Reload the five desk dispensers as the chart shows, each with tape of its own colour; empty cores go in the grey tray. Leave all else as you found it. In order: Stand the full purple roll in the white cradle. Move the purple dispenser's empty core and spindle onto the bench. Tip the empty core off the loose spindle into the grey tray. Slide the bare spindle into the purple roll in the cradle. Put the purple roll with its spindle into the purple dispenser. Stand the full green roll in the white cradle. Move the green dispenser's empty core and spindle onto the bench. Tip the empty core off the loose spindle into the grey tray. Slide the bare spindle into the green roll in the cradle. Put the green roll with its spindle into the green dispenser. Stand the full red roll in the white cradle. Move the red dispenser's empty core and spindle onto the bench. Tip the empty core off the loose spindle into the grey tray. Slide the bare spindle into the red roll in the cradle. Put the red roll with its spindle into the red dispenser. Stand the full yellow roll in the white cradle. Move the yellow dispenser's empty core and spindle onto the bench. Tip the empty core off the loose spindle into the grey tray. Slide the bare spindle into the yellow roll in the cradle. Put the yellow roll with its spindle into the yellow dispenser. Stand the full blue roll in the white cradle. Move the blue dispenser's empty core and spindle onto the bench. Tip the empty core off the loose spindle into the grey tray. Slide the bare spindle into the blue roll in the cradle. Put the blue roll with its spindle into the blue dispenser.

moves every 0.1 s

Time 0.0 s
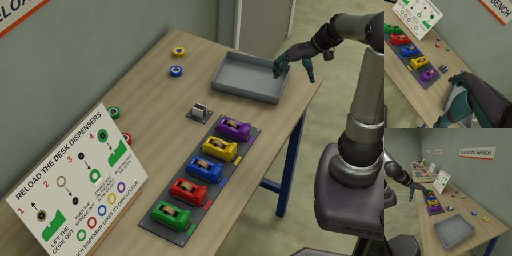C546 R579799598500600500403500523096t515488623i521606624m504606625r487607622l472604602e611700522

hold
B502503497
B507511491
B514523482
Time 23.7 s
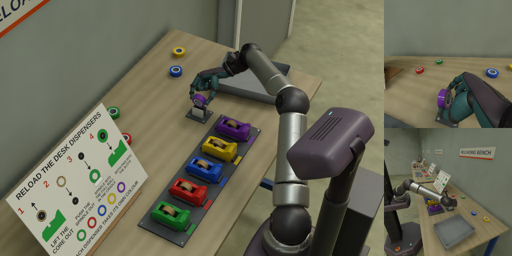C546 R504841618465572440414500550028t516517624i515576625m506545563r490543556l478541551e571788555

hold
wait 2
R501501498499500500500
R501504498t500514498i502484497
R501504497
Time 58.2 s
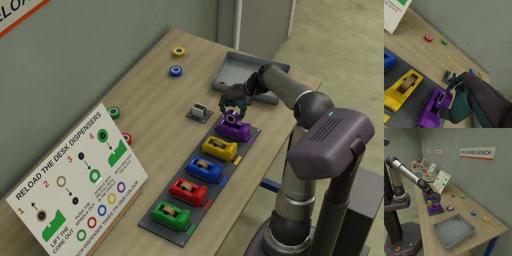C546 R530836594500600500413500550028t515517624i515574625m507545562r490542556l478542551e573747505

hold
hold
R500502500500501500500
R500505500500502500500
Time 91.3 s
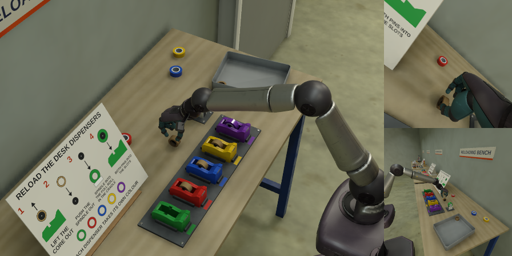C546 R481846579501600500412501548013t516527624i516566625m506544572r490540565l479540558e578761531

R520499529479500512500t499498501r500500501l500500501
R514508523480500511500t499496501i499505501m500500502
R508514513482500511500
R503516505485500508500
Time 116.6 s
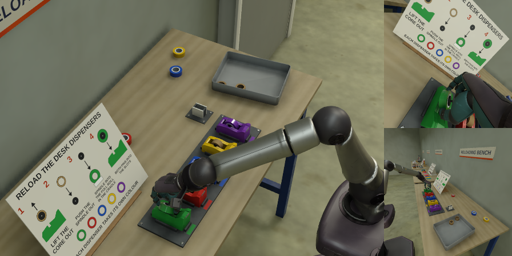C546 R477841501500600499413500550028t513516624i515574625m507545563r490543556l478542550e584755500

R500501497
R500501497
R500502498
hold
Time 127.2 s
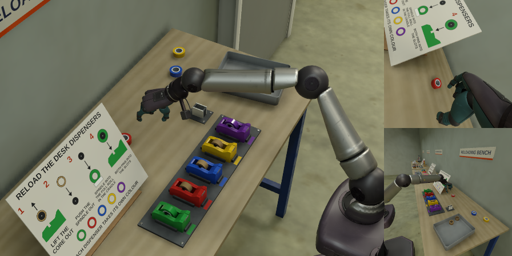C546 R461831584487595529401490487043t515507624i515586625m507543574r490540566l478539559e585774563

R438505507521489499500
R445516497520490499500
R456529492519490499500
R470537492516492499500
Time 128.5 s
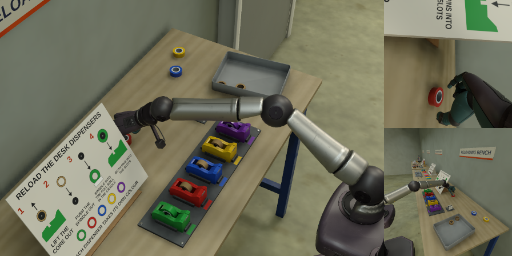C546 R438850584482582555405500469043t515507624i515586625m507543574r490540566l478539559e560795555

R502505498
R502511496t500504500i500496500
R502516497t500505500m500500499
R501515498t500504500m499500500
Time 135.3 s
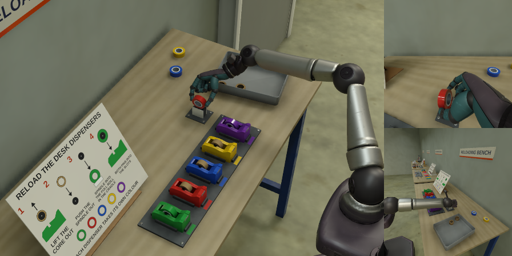C546 R504843618465570438413500549029t515516625i515576625m506545563r490543556l478542551e622796592

R500502498497500502500
R501504500494500503500
R502506502491500505500
R503506503489500507500
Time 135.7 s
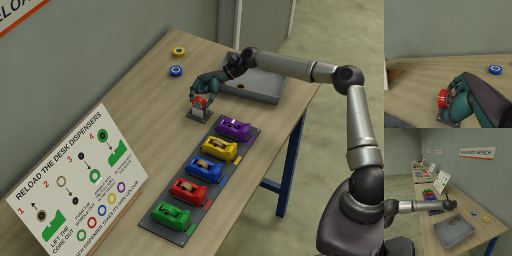C546 R504844618463565434413500549029t515517625i515576625m506545563r490543556l478542551e623800594

R503505503489500506500
R503503502493500504500
hold
hold
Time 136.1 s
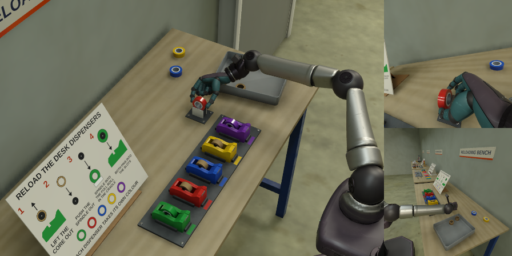C546 R504845619459557428413500549029t515517625i515576625m506545563r490543556l478542551e624806596

hold
Rt501508499i501493499
R500499499t499500500i500499500
Rt500498500i500502500
Rt500496500i500504500
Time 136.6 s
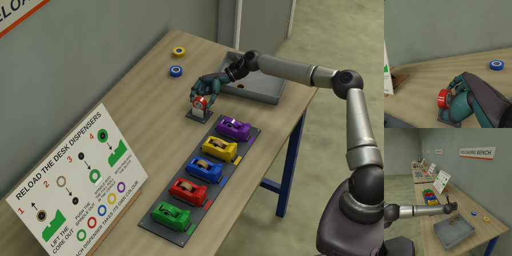C546 R504845619459557428413500549032t514514625i515578625m506545563r490543556l478542551e624806596

Rt501494500i500507500m500499503r500499502l500499501
Rm500499505r500496503l501497503
Rt500497500i500503500m500500506r500499505l501498505
Rm500500506r500499504
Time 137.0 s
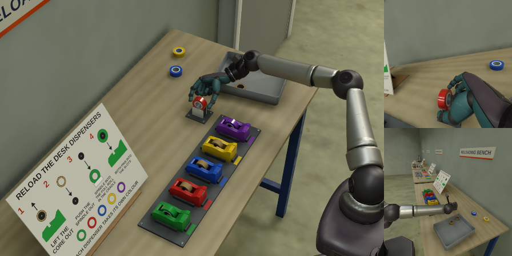C546 R504845619459557428413500549040t515509625i515584625m506545569r490541560l479539555e624806596

Rt500501500m500500505r499501505l500500502
Rm500499504r500499505l500501503
Rm500499503
R501498499r500500502
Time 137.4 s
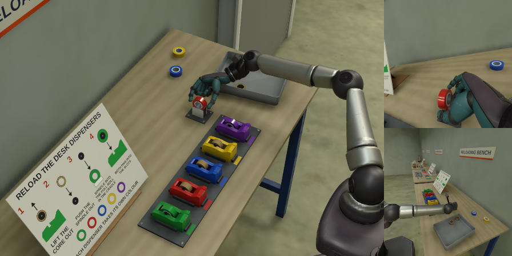C546 R504845619459557428413500549038t515510625i515584625m506544574r490540565l478540558e624806596

R502495500r500500501l500500501
R503489504
R504479501501500499500t500509500i500495500l501499501
R504467493503500498500l501499501e505479493
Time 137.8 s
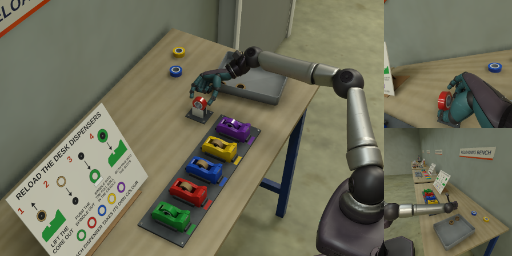C546 R505841620460557429413500549033t515514625i515581625m506543574r490540566l479539559e624804595

R502463476506500497500t500504500i500495500
R497469458509500496500t500503500i500495500
R493480442511500495500t500502500i500495500
R490490435511501494500i500497500
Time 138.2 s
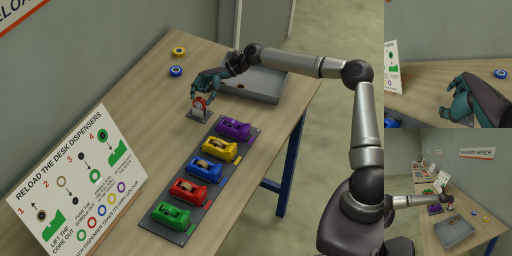C546 R504831605463566435413499550025t515519625i515575625m506543574r490540566l479539559e627791590

R490495433511501494500t501508499i501492499m500500498r500500498l500500499
R490497433511500494500t500503500i500497500m499500500r499500500l500500501
R490498432511500494500t500499500i499500500m500500501r500500501l500500501
R491498432511500494500i499503500r500500501l500500501
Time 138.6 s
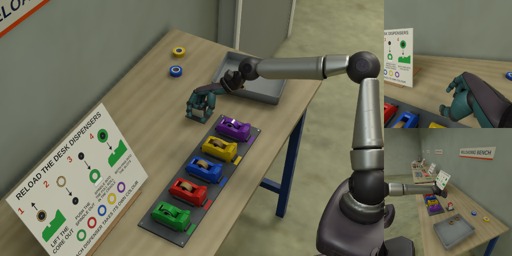C546 R501831585467576444413499550020t515522624i515572625m506543574r490540566l479539560e626774579

R491498433511500495500i500502500
R491498433512500495500
R490498433511501494500
R490498433511501494500
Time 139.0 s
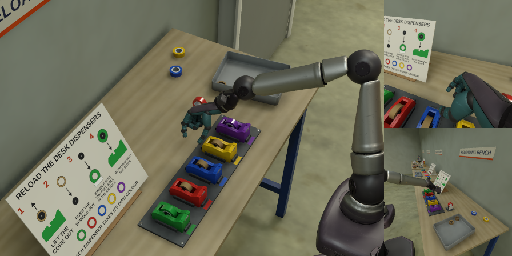C546 R497831560473586456414499550024t515520625i515574625m506543575r490540566l479539560e619758561

R490499433511501494500
R491500433511500494500
R491501436511500495500e479483443
R492505441510500495500e481490452
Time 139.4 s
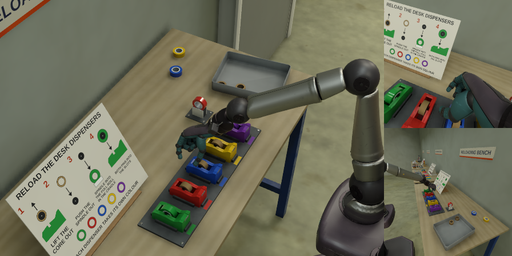C546 R493832537479592468414498550024t515520625i515574625m506543575r490540566l479539560e610749539

R494510452509500496500e482495464
R496515466506500497500
R498517480
R500518492
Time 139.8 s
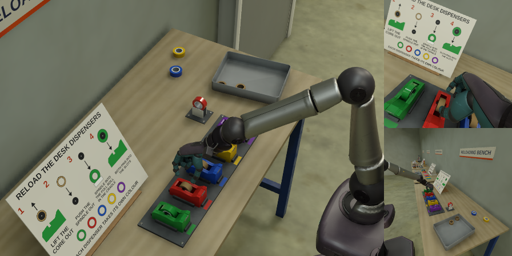C546 R491838526483595474414498550024t515520625i515574625m506543575r490540566l479539560e604748530

R501514497501500500500
hold
hold
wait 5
R502499502
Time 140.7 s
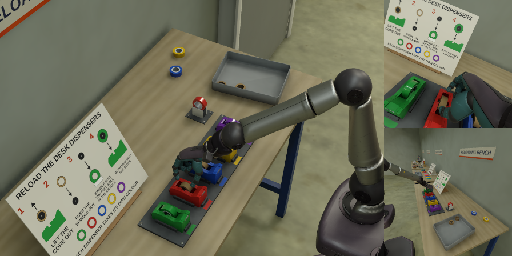C546 R491840525483595475414498550024t515520625i515574625m506543575r490540566l479539560e602748529

hold
hold
hold
hold
R502505500
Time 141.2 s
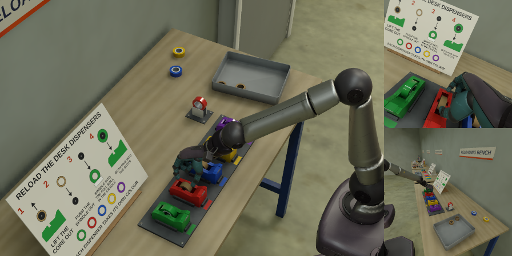C546 R491840526483595475414498550024t515520625i515574625m506543575r490540566l479539560e602748529

R503510499
R503514499
R502513500
R502511500
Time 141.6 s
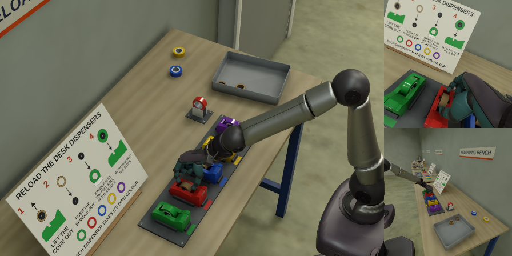C546 R492845526483595475414498550024t515520625i515574625m506543575r490540566l479539560e601749528

R501508501
R501504500
hold
hold
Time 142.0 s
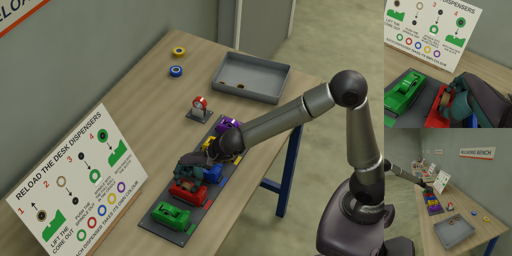C546 R492847526483595475414498550023t515520624i515573625m506543575r490540566l479539560e599749528

Rt500506500i500496500
hold
hold
Rt500501500i500499500
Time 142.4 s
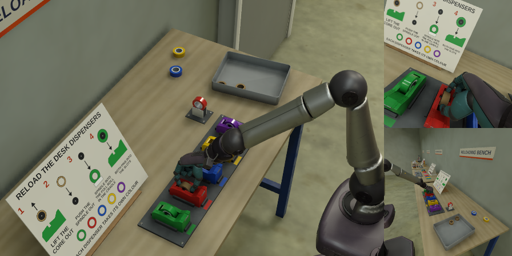C546 R492847526483595475414498550018t515524625i515571625m506543575r490540566l479539560e599749528

Rt500505499i500495499m500500498r500500499l500500499
Rt501510498i501490498m500500497r500500497l501500497
Rt500511497i501489497m500500497
Rt500512497i501488497m500500497r500500497l501501497
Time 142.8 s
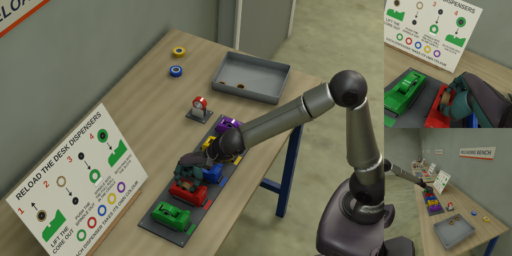C546 R492847526483595475414498550017t515525624i515570625m507543572r490540564l479539557e599749528

Ri501489498m500500497r500500497l501500497
Rm500500497r500500497
Rm500500497r500500497l500500498
hold
Rt501511498m500500497r500501497l500500498
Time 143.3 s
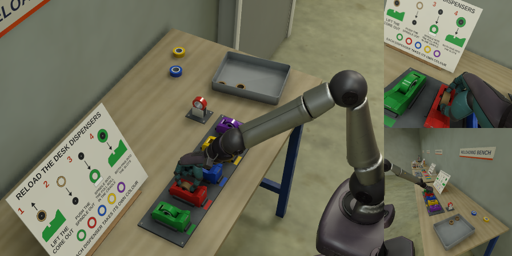C546 R492847526483595475414498550016t515525624i515570625m507544568r490540560l479540554e599749528

R502494500
R502488500m500500497l500501498
R501478501
R500471505499500500500m500501498r499501499
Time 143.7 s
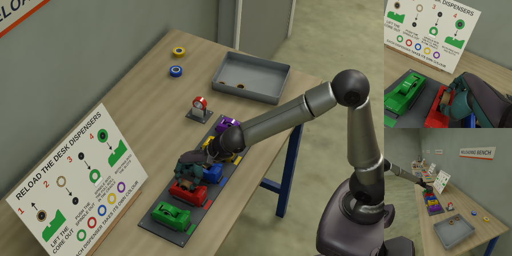C546 R492844526483595475414498550016t515525624i515570625m507544564r490541558l479540552e601749528

R497468521499500498500
R494470539498500496500m500501499l500501499
R491477554497500495500r500501499
R489484560496500494500
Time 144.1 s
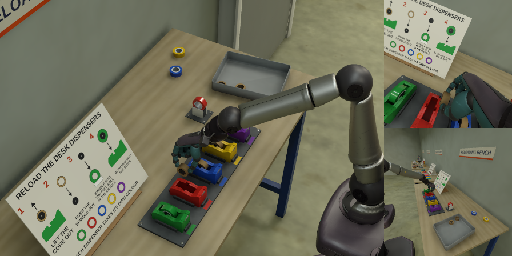C546 R490834536486595473414502551017t515525624i515570625m507545563r490542557l478541551e604749535

R489490562496500494500
R488496563496500494500e486523543
R489504563496500495500
R489514562496500495500
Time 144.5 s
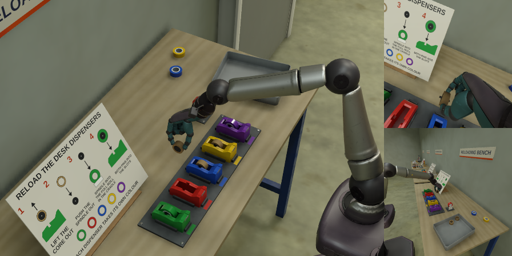C546 R486832558493595468414511550017t515525624i515570625m507545563r490542556l478541551e599757550

R490524557497500494500
R491531552497500494500
R492533542498500495500
R494532532498500497500
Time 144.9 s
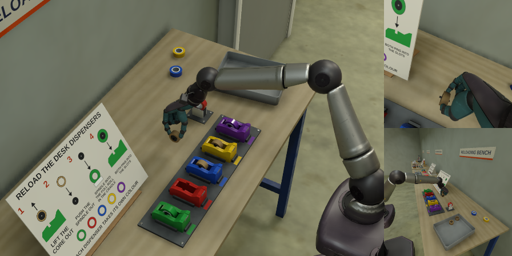C546 R483840575499594465415518550017t515525624i515570625m507545563r490542556l478541551e591768562

R497529519499500498500
R499526509
R501520502
R501514500
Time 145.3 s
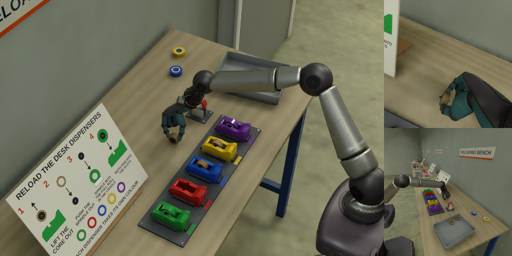C546 R481851582502593463415521549017t515525624i515570625m507545563r490542556l478541551e588774566

hold
R501502500t501508498i501492498r500501500
Rt500503500i500497500
Rt500499500i500501500r500499500
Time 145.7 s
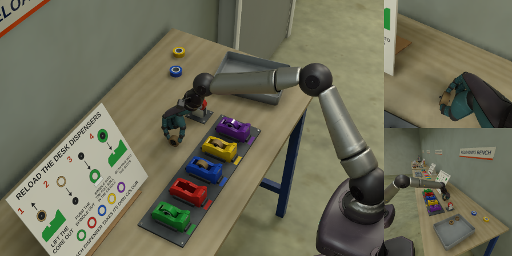C546 R482853582501593463415521549018t515525624i515570625m507545563r490543556l478541551e588774566

Rt500497500i500504500r500499500
Rt500495500i500505500
Rt500493500i500507500m500499505r500499504l500500503
Ri500503500m500498507l500499503
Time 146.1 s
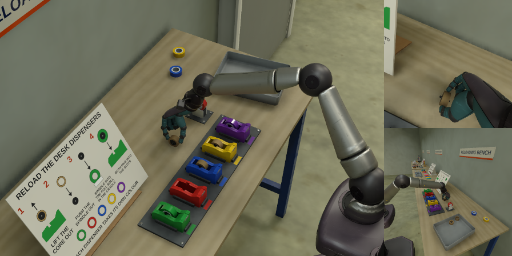C546 R482853582501593463416521549025t515520625i515575625m507544564r490541557l478541551e588774566

Rt500497500m500498508r500499507l501498506
Rm500500506l500499503
Rm500501504r500500504l500500503
Rt500501500r500500502l500500502
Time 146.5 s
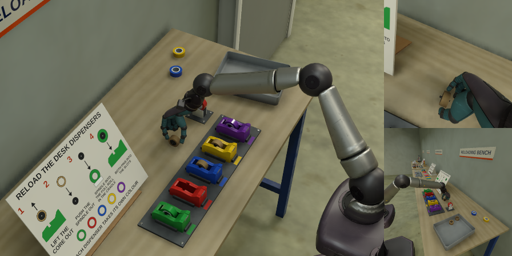C546 R482853582501593463416521549028t515517625i515576625m507543573r490540564l478540557e588774566

Rr500500502
hold
Rm500500501l500500501
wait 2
R500498497505499499500
R499498495510498498500l501499501
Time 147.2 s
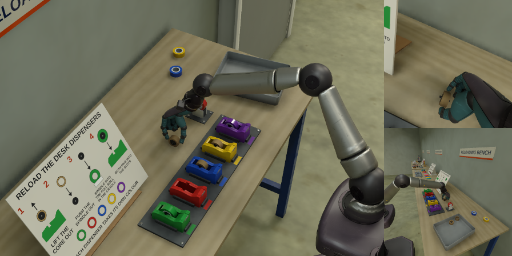C546 R481853581502594466415520549028t515517625i515576625m507544574r490540566l478540559e588774566

R497497491515497498500
R497498489519497497500
R496498488521497497500
R496500486522497497500
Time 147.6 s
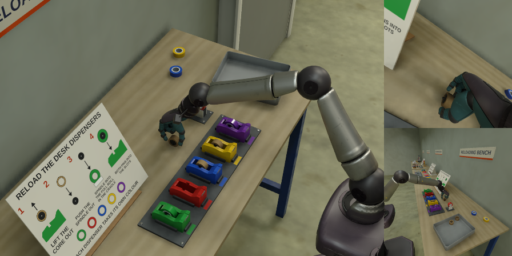C546 R480853579507599488414512550028t515517625i515576625m507544574r490540566l479539560e584769556

R495502486522498497500e485490465
R494502486521498497500e483493466
R490502491518499497500
R486501498515499497500
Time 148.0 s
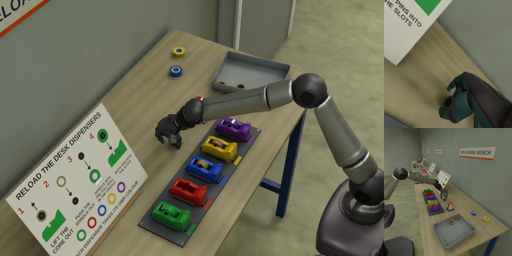C546 R477853575511599511413504550028t515517625i515576625m507544574r490540566l479539560e579766544

R483501505512500498500
R482500509510500498500
R488499509
R496499508
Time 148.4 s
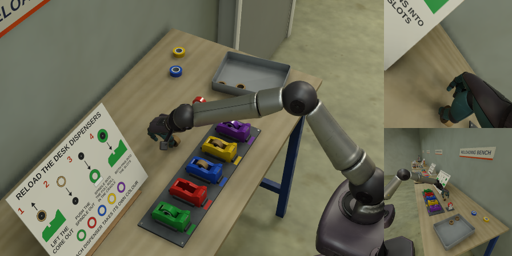C546 R472854578513597522413501550028t515517625i515576625m507544574r490540566l479539560e572769541

R502500507501500500500
R503500505
R503500503
R503500502
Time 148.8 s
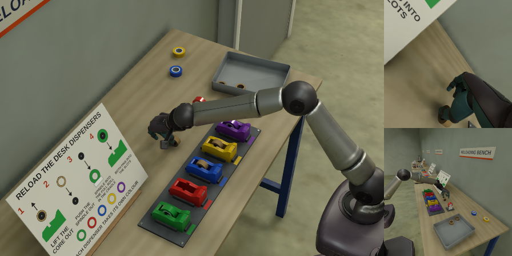C546 R472854580513597522413500550028t515517625i515576625m507544574r490540566l479539560e572770541

R503500503
hold
R502500503
R502500502
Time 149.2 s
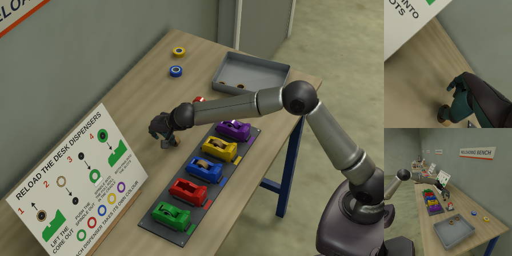C546 R473854581513597522413500550028t515517625i515576625m507544574r490540566l479539560e572770541

hold
Rt500505500i500495500
R503496498499500501500
R505492494496500503500i500495500
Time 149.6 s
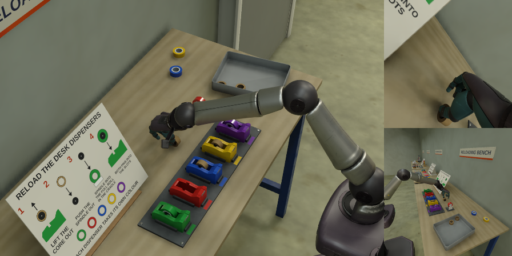C546 R473854581513597522413500550022t515521625i515572625m507544574r490540566l479539560e572769542

R512482490491500505500t500505499i500496499m500500499l500500499
R519475489486500508500t500501500i500499500m499500500l500501500
R524476500483500510500
R525483513481499511500
